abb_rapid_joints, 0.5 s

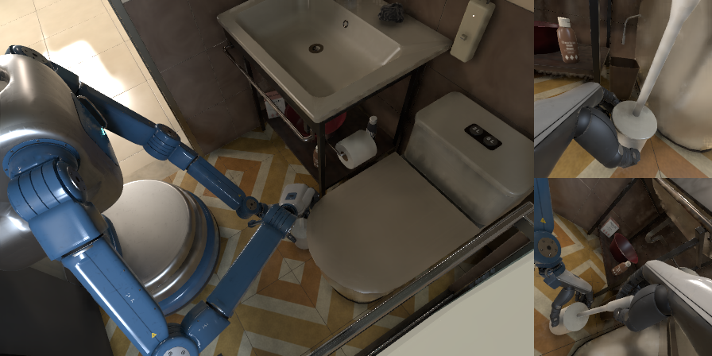R joints -2 48 -14 110 57 -47 -36, 622 -347 357, 26 -5 -96, 62 78 12, 10, tips 21 51 176, 31 88 179, 6 75 178, -17 75 173, -39 78 155. L joints 29 -10 -86 39 -39 -31 151, 624 -312 93, 16 -65 -74, -97 -25 0, 86, tips 21 -10 177, 30 -118 178, 6 -117 178, -17 -112 173, -39 -114 155. Torso joints 21. Camera 382 -837 1446, 16 53 -84, 85 -50 -15
T_ROB_R: MoveAbsJ [-2.5,48.1,-13.9,110.5,56.9,-46.6,-35.7], vmax, fine, tool0;
T_ROB_R: g_MoveTo 9.5;
T_ROB_R: Set_thumb [21.3,50.6,176.0];
T_ROB_R: Set_index [31.0,87.9,178.6];
T_ROB_R: Set_middle [6.1,74.8,178.0];
T_ROB_R: Set_ring [-17.5,75.4,172.9];
T_ROB_R: Set_little [-39.4,78.4,154.8];
T_ROB_L: MoveAbsJ [29.3,-10.1,-86.1,39.4,-38.6,-30.8,151.4], vmax, fine, tool0;
T_ROB_L: g_MoveTo 86.1;
T_ROB_L: Set_thumb [21.5,-10.0,176.7];
T_ROB_L: Set_index [29.6,-118.2,178.0];
T_ROB_L: Set_middle [5.7,-116.7,177.9];
T_ROB_L: Set_ring [-17.5,-111.9,172.6];
T_ROB_L: Set_little [-39.0,-114.2,155.4];
Set_torso [21.4];

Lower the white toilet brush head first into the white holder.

T_ROB_R: MoveAbsJ [2.3,45.4,-18.2,110.8,49.0,-52.5,-30.8], vmax, fine, tool0;
T_ROB_R: g_MoveTo 0.0;
T_ROB_R: Set_thumb [26.6,70.9,168.9];
T_ROB_R: Set_index [28.8,66.0,170.6];
T_ROB_L: MoveAbsJ [29.3,-9.8,-86.0,39.9,-38.3,-30.9,151.1], vmax, fine, tool0;
T_ROB_L: g_MoveTo 71.0;
T_ROB_L: Set_thumb [23.8,-34.9,174.8];
T_ROB_L: Set_index [29.1,-102.3,176.2];
T_ROB_L: Set_middle [5.7,-107.8,176.1];
T_ROB_L: Set_ring [-17.5,-112.0,172.5];
T_ROB_L: Set_little [-38.9,-114.5,155.4];
